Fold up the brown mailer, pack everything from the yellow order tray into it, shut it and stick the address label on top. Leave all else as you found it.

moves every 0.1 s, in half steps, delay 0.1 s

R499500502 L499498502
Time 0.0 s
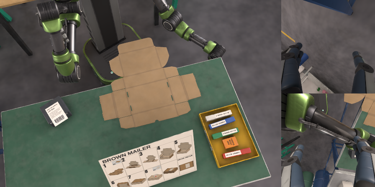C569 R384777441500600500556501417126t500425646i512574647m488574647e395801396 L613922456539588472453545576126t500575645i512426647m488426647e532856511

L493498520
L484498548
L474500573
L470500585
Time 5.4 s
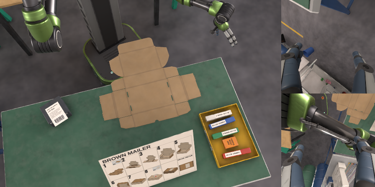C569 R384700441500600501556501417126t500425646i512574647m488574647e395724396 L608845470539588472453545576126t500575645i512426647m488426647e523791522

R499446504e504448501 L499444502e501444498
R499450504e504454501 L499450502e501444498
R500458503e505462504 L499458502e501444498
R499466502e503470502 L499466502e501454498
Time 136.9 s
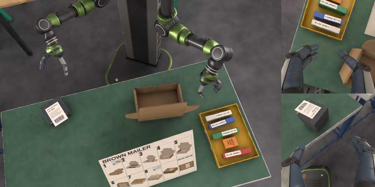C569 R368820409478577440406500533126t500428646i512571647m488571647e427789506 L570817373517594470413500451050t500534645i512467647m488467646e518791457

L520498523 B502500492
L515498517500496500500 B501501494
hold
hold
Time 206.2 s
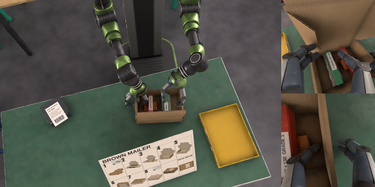C569 R476847368482590461402481501047t500468646i512533647m488533647e440790471 L520815357474558423407506536049t500534645i512465647m488471646e547790480

Rt500488501 L507496518502500501500
Rt500487501 L524492564502498504500m500497500
L537488591508490513500i500502500
Rt500487501 L540486596514482521500i500499500
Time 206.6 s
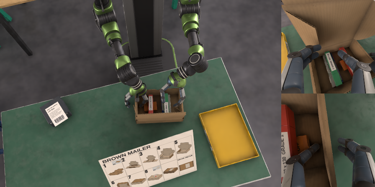C569 R475847368482590461402481501048t500468645i512533647m488533647e440790471 L522814361474558423407504535046t500534645i512475645m488468646e547790482

Rt500487501 L535492592523476525500i500494501
Rt500486501 L526500585528476526500i500493501
L516504562522482517500i500494501
L506504535513490510500
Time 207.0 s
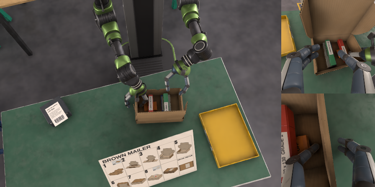C569 R475847368482590461402480501048t500467645i512533647m488533647e440790471 L527813376475564427403488523049t500534645i512470646m488467646e546790496

hold
Rt500486501 Li500499500
hold
Rt500485502
R500492513501500498500 L508486489506502502500t500492500i500508500m500508500
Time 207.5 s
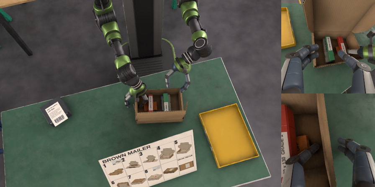C569 R475847368482590461402480501049t500467645i512533647m488533647e440790471 L528814379475566429403485520050t500534645i512467647m488467646e546790500

R496452525496504489500 L524464468516508505500t500488500i500512500m500511500
R493410535492508481500 L537440448527512508500t500488500i500512500m500511500
R489376537487510478500t500499499 L547426438533516510500t500488500i500512500m500511500
R503382532483504477500t500510499 L538422443536512509500t500489500i500511500m500511500
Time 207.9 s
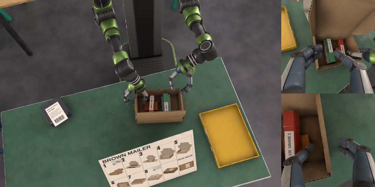C569 R475838372487590459401487504063t500453647i512533647m488533647e438791476 L532808374470571436405480522027t500522645i512479647m488478646e547791491

R529410522475494476500t500512499 L522420451534506508500t500497499i500503499m500502500
R554440508467484477500t500509499 L503420460531498506500t500489496i500508497m500508498
R568456499463478479500 L493422462529494505500t500498500i500501500m500501500
R572462497462476481500 L489422462529492505500t500491497i500507498m500507498
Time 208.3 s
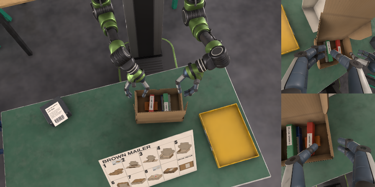C569 R482823374502583444400502500051t500465646i512533647m488533647e435790486 L535794365465581453406470519006t500511644i512488645m488487645e553787466

R574464496460476480500 L488424463529494505500t500487494i500511496m500511496
R572466495460476480500 L487426460529494505500t500501501i500499501m500500501
R570468491459476481500 L486430462528494503500t500498500i500502500m500502500
R564468486459478484500 L484440458525494504500t500509505i500495503m500495503
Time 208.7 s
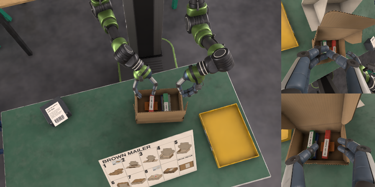C569 R493818373517570431401510487050t500465646i512533647m488533647e433790488 L533784360464586464407466511000t500506642i512492644m488491645e555782454

R558468476457480487500 L481456455523496503500t500506503
R553468470456482489500 L479468451520498503500
R551468463453484489500 L478476450519500502500
R549470462453484489500 L476478449519500502500t500501500i500499500
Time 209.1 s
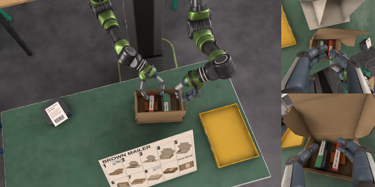C569 R504811367531547417405512471050t500465646i512533647m488533647e433790487 L530776351463590477407463504007t500512646i512489647m488488647e555773438

R547470461452484491500 L476478449519500502500
R546468462452484491500 L476478449517500501500
R547468461452484491500 L476478449517500501500
R543468457460486493500 L472484444516500499500
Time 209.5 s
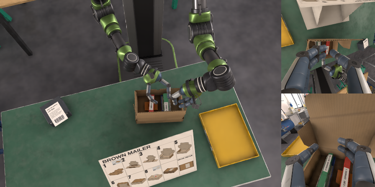C569 R512806360541522411409508460050t500465646i512533647m488533647e436791481 L526773342463592487407462501007t500513645i512488646m488488647e554765428

R532470449471490495500 L461494433
R517472448 L454510435506500499500
R508480453 L454528448
R501488466 L459542471
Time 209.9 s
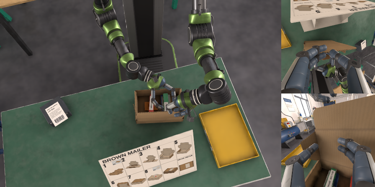C569 R516802353545510411410504456050t500465646i512533647m488533647e439790474 L520773333463592492407463499008t500513645i512488646m488488647e552757420

R501494476 L466554489
R501498486 L474548501
R500498493498500499500
L494514505
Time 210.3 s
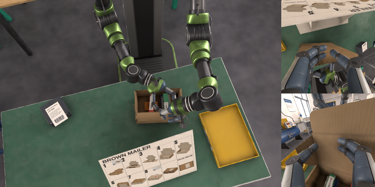C569 R517801348545510411411504455050t500465646i512533647m488533647e441790469 L515782330463593492407463499008t500513645i512488646m488488647e549756419

hold
hold
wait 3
R500498503 L500496503
L499496504
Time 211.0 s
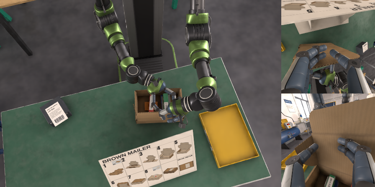C569 R517801348545509411411504455050t500465646i512533647m488533647e441790469 L515782330463593492407463499008t500513645i512488646m488488647e549757420

R501498506
hold
hold
R499498502 L500498503
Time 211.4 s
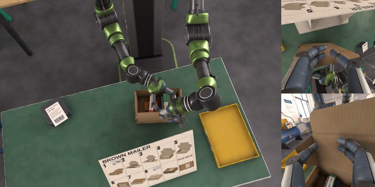C569 R517801349545509411411504455050t500465646i512533647m488533647e441790469 L515782331463593492407463499008t500513645i512488646m488488647e549757420

hold
L501498506
R499500502 L497496523
R499502502 L497492543
R499504502 L495490559
R499504502 L495492566
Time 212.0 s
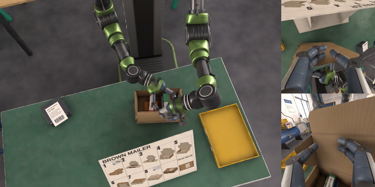C569 R517801348545509411411504455050t500465646i512533647m488533647e441790469 L514781334463593492407463499008t500513645i512488646m488488647e549761424

R500504503 L495504569
R500506500 L497518570
R502506497i500504501m500503500 L496538568494500501500m500502499
R503508492i500506502 L497552560490500500500
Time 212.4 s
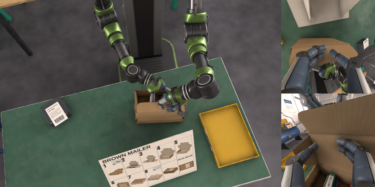C569 R516802350544509411410504456047t500465646i512529645m488530646e441790470 L514781343463592491407463499008t500513645i512488646m488486647e549767430

R503506492i500507502m500504501 L497550543490500500500m500502499
R501506496i500508502m500504501 L498538526492500501500
R499520502i500508502m500504501 L498532516483500499500m500497502
R497538510 L498536513471500498500m500495503
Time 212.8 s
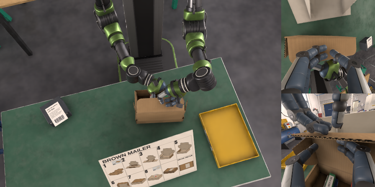C569 R517803349545509411410504456049t500465646i512531646m488532646e441790470 L514789351463592485407463501005t500513645i512488646m488493644e548775441

R497550523i500507502 L499540512460500497500m500494503
R499552534i500506501m500501500 L499542512454500498500m500493503
R498546542i500502500m500499500 L500540507454500498500m500493503
R497538543i500497499m500498500 L501536506458500498500m500492504
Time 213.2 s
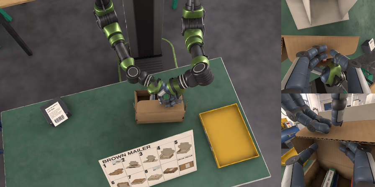C569 R516810352545509411411504455054t500465646i512538648m488535647e440790472 L513794352464587465407465509005t500513645i512489646m488492645e548782453

R495526536504502501500i500496499 L502522501i500498501m500492503
R490516533506506502500i500496499 L500504500490500500500m500492503
R478516546516514505500 L501478498510498500500i500497502
R465518566525522507500 L500456497523498500500
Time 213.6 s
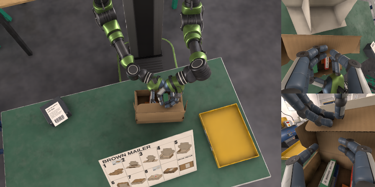C569 R515815359543511411410505457051t500465646i512534647m488534647e437791478 L513797352464581454407467514007t500513645i512489646m488489647e548784457

R452510576536522505500 L500442490529500502500i500499500m500493502
R446498574542516504500 L501438483529500502500
R442488566546508502500 L502440474527500501500
R441486558549504502500 L507446465526500502500m500497501
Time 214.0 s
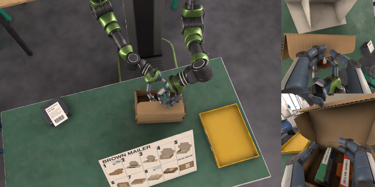C569 R508817370533531411406509468051t500465646i512533647m488533647e430790490 L513788351464587466407464508009t500513645i512488647m488485648e548779446

R435484546550502503500 L530466457524494505500m500499500
R427482533550502503500 L558488451522488511500m500502499
R423480525552500504500 L580506448519482515500m500504498
R425480519550500503500 L587514448515480517500m500504499
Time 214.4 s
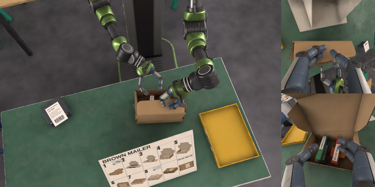C569 R497815377532555422405516472051t500465646i512533647m488533647e430789496 L519783344461589477408460500010t500513645i512488647m488484648e552772436

R445486513536500502500 L563510463510484513500m500503499
L536506479
hold
hold
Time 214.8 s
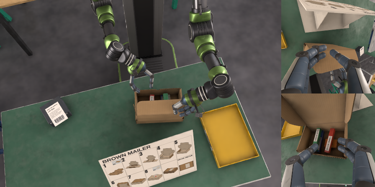C569 R488813379531569434405520476051t500465646i512533647m488533647e433789495 L529785337457588480412454490008t500513645i512488647m488488647e556769433

hold
hold
R470484477508504496500 L503492502502496501500t500509500i500492500m500492500
R438470453518508493500 L505486504504492501500t500517500i500483500m500483500
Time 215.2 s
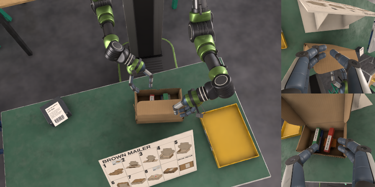C569 R488813380531569434405520476051t500465646i512533647m488533647e433789495 L528785337457588479412455490008t500513645i512488647m488488647e556769433

R411456432524512491500 L509484504506490502500t500519500i500481500m500481500
R403454423528514489500 L510486503508488503500m500486500
R405454417531516486500 L512490504509486504500t500507500
R409456415534518485500 L515494504509486504500
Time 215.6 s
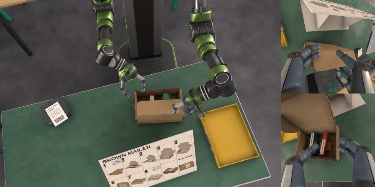C569 R475807369531576442405528485051t500465646i512533647m488533647e437791480 L530783338457588480413454483047t500532646i512469647m488469647e556769433

R421460415537518485500 L518502506510484503500
R433466419537518485500 L522512507510484503500
R453474424538518483500 L525522507510484503500
R469482429538518483500 L527532508509484504500
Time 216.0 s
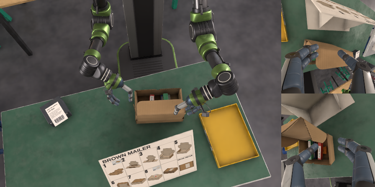C569 R462802355534583455408538501051t500465646i512533647m488533647e435789460 L533784338457588481416453473050t500534646i512467647m488467647e557770435

R490492434538520483500 L530542507509484504500
R508500440538520483500 L531550509509482504500
R528510446537520485500 L534560508510484503500
R544518453537518485500 L537568508510484503500
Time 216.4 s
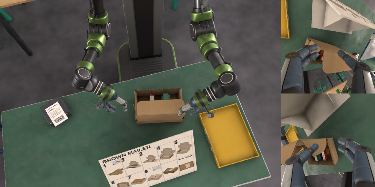C569 R460801346537587469412544518051t500465646i512533647m488533647e434786448 L537790339457588482419453464050t500534646i512467647m488467647e558772437

R564526458538518483500 L540578510510484503500
R574532466537518485500 L538580509509484504500
R560524478526514489500 L528562509506488502500
hold
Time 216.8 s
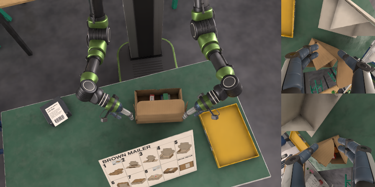C569 R470805338543589486420545539051t500465646i512533647m488533647e436781437 L544804340456588484425454452050t500534646i512467647m488467647e560775441

hold
hold
hold
hold
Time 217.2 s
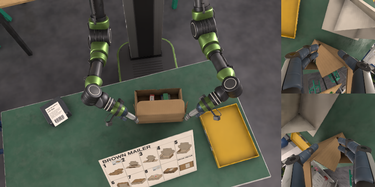C569 R473806337544589488421545542051t500465646i512533647m488533647e436781436 L545806340457589483426454451050t500534646i512467647m488467647e560775442

R528498509 L471498505
R555498520 L445498513
R559496538 L437496530
R541496552 L452496546
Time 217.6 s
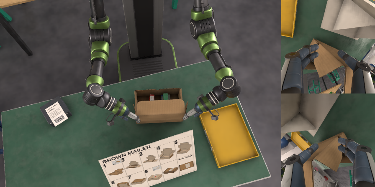C569 R476806338544589488421545542051t500465646i512533647m488533647e437781437 L542806341457589483426454451050t500534646i512467647m488467647e559776442

R524496561 L468494559
R516496565 L474496563
R511500568 L481500568
R506506575 L484506573
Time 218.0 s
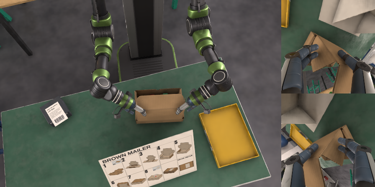C569 R482806346544589487421545542051t500465646i512533647m488534647e439785445 L535806349457589483426455451050t500534646i512467647m488466647e555780450

R501516584 L489518584
R499528590m500498499 L491528591
R499542594 L491542594m500502500
R498550589 L493548588
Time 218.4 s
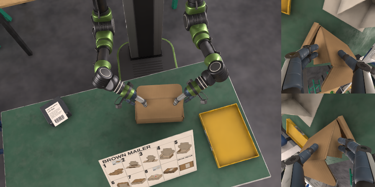C569 R483809361544589487421545542051t500465646i512533647m488534647e438789461 L533809363457589483426454451051t500535646i512467647m488466647e552787466

R497540563 L497540563
R499522534t500501500 L499522534
hold
Lm500502500
